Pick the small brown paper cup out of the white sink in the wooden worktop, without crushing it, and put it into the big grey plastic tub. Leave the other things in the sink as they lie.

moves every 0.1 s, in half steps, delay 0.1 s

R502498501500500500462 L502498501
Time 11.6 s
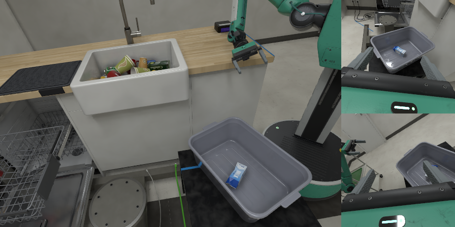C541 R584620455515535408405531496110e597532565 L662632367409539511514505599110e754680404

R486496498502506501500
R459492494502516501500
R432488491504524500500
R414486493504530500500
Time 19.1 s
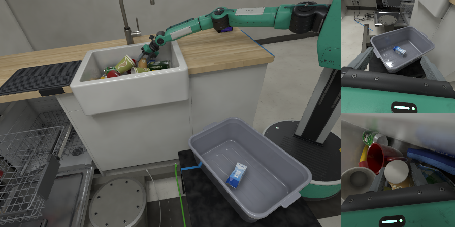C541 R434647562427568508560558555054e564587547 L662632367409539511514505599110e754680404

R518426499
R521406496500500500497
R523394492499498502496
R530388480497496503509
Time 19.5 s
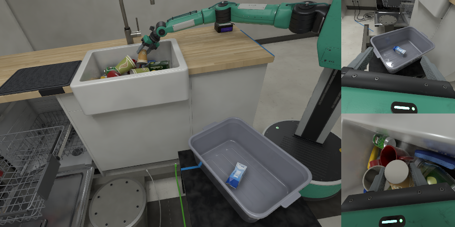C541 R437631562427568508560558555053e569582555 L662632367409539511514505599110e755680404

R536394465491492505497
R544402447488488508509e541488547
R549410434487484510500e542496545
R554422421487482510500
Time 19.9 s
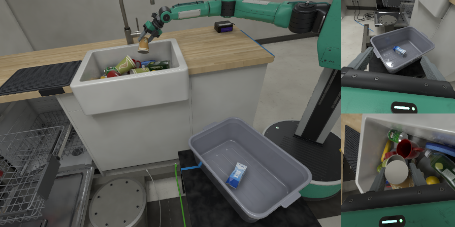C541 R445610554424565499554564555052e578578565 L662632367409539511514505599110e754680404

R559436414487480510500
R563448405489476511500
R565458401491474511500
R566468397491474511500
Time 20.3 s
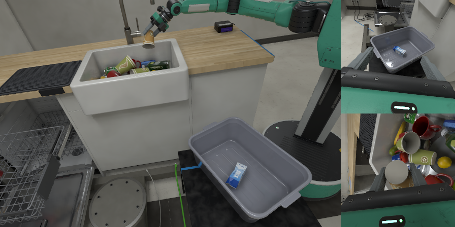C541 R456597536421558483541571557052e587576574 L662632367409539511514505599110e755680404

R568476398493472512500e527502520
R571486395495472511500e523506518 Le499500502
R571494395497472512500e520508515
R569498395497470512500
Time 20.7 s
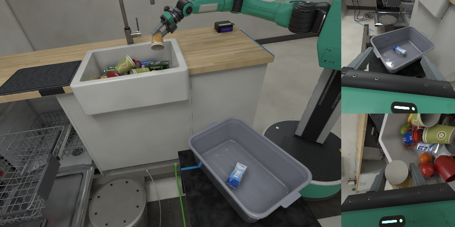C541 R470593515420551467523576560052e593577578 L662632366409539511514505599110e754681404

R571508395500470511500
R570514399502472512500
R570518399504472512500e498506499
R572524400504472512500e496508498
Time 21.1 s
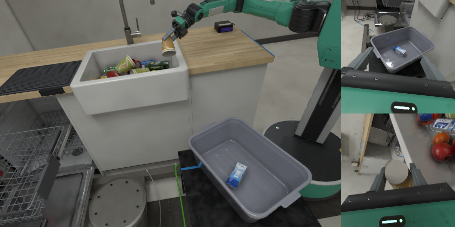C541 R483595493424544452504577564052e596576580 L662632366409539511514505599110e755680404

R571526402504472512500e490506494
R569532405506472511500e483504489
R570532403507472514500e476506484
R569538405507472514500e472510480
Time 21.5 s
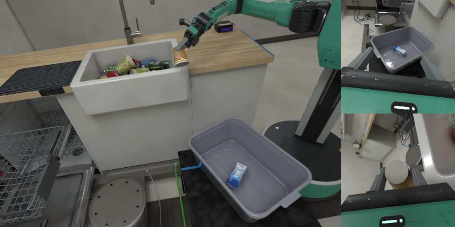C541 R497601473431540439484573566052e594578579 L662632367409539511514505599110e754680404

R568542409508472512500
R567544411510474513500
R567548411510474513500
R567550411510474513500
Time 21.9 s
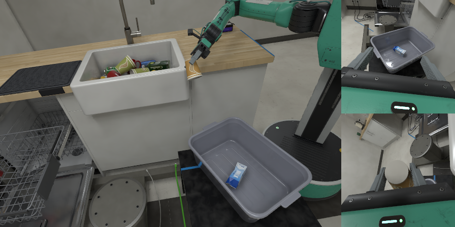C541 R510610453440538430465566566052e588579574 L662632367409539511514505599110e754680404

R566552415510474513500
R566556413512474513500
R562558417512476513500
R564560418513476512500
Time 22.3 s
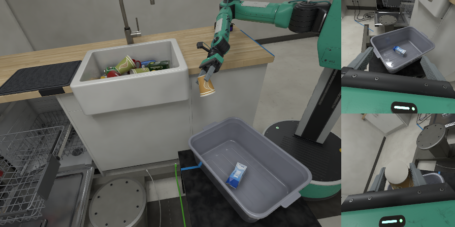C541 R523622435450539423447557563052e578581566 L662632367409539511514505599110e754680404

R563562420513476512500
R561564421512476513500
R560568423512476513500
R559568425512476513500e450514417
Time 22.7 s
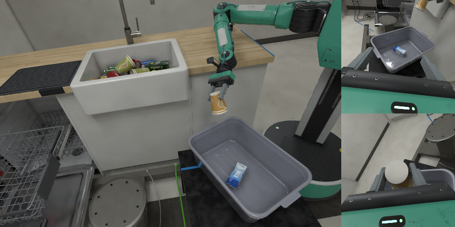C541 R535636417460542418432546557052e567583552 L662632366409539511514505599110e754680404

R558570427514476514500e453512409
R557570426514476514500
R556574428514478512500
R556578428514478512500
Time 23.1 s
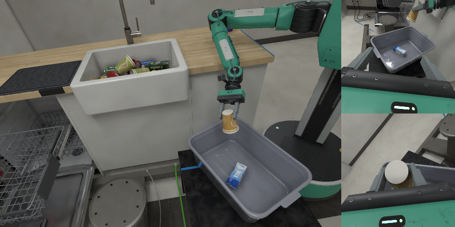C541 R547651401470547417419533548052e557586534 L662632366409539511514505599110e754680404

R554578432514478514500
R553576435512478513500
R549576438513480512500
R543568444511482511500
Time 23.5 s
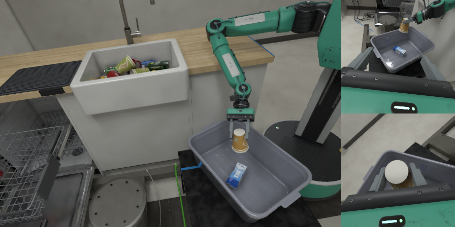C541 R557668387478552417410521537052e552593514 L662632366409539511514505599110e754680404

R535556456509486510500
R521532476
R509510493502498501500
hold
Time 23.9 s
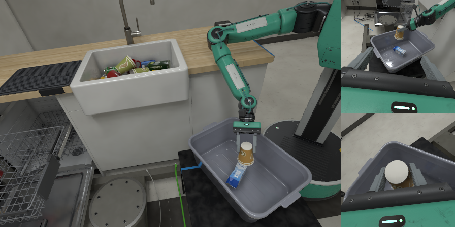C541 R563678379482555419406515531052e551598500 L662632366409539511514505599110e754680404

hold
hold
hold
R505520493508502501500
R510544487514504502500
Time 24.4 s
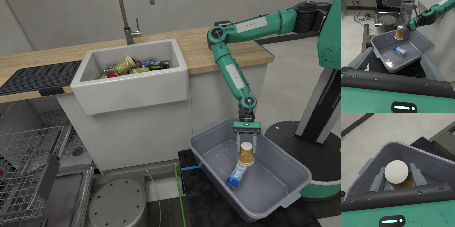C541 R563678379482556419406515531052e551598500 L662632366409539511514505599110e754680404

R519566475520506504500e504502413
R525578471521508507500e510514402
R531584461518508509500
R535586456513508512500
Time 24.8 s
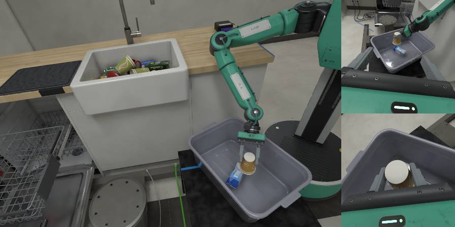C541 R567693373477566428407508537052e552600484 L662632366409539511514505599110e754680404

R536586450501506513500
R533586451491504516500
R522588463490502513500
R509582473492500508500
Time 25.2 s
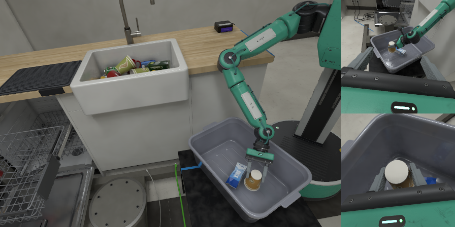C541 R573712363468563429408499540052e560615468 L662632366409539511514505599110e754680404

R501572483495500502500
R499562491
R498542495e523530486
R499526497e516516487
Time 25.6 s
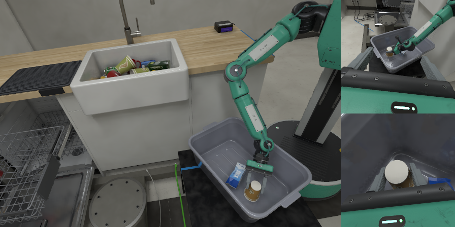C541 R573727360467561428408498540052e568629464 L662632366409539511514505599110e754680404

R498512499
hold
hold
hold
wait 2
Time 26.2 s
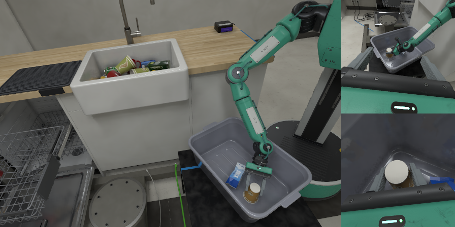C541 R573729359467561428408498540052e570631462 L662632366409539511514505599110e755680405

hold
hold
R499498502500500500524
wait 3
R503488503
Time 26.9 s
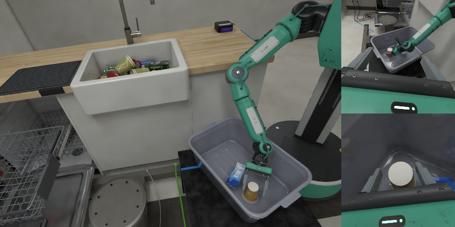C541 R573729359467561428408498540076e569631463 L662632366409539511514505599110e755680405

R504472506
R503454508
R504438506
R501422503
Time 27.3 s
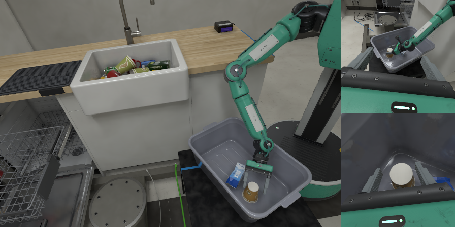C541 R573724360467561428408498540076e567628464 L662632366409539511514505599110e755680405

R500410500
R499402497
R500398496e471428501
R500398494
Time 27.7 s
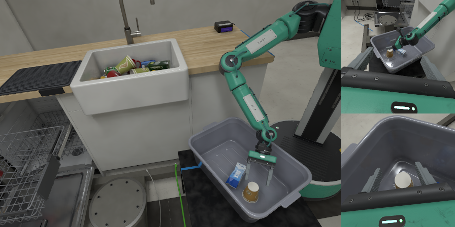C541 R573707360467561428409498540076e561616467 L662632366409539511514505599110e755680405

R499402493
R500408494
R502418494
R504442495
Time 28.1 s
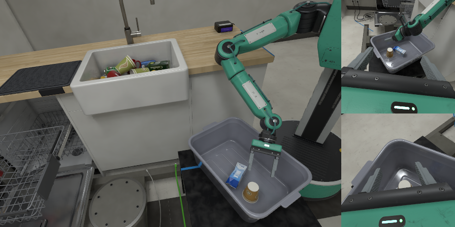C541 R573686359467560427408499540076e556602468 L662632366409539511514505599110e754680404

R503470497
hold
hold
hold
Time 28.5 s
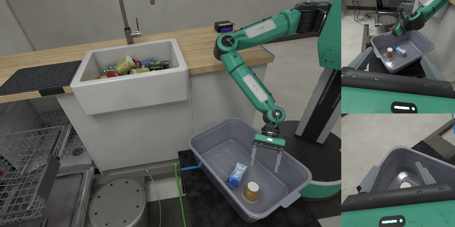C541 R574679358467561428408499540076e555597468 L662632366409539511514505599110e754680404

hold
hold
hold
hold
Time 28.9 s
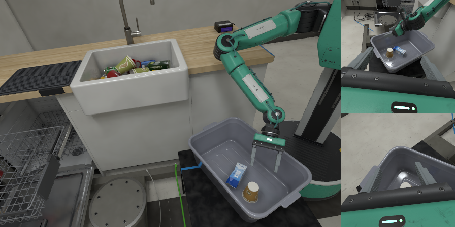C541 R574679358467560427408499540076e555597468 L662632366409539511514505599110e754680404

hold
hold
hold
hold
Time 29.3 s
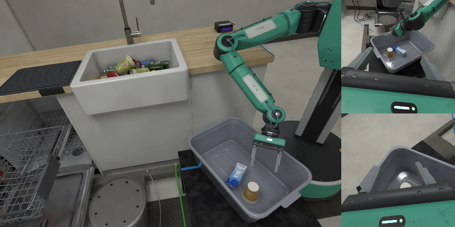C541 R574679358467560427408499540076e555597468 L662632366409539511514505599110e754680404

done
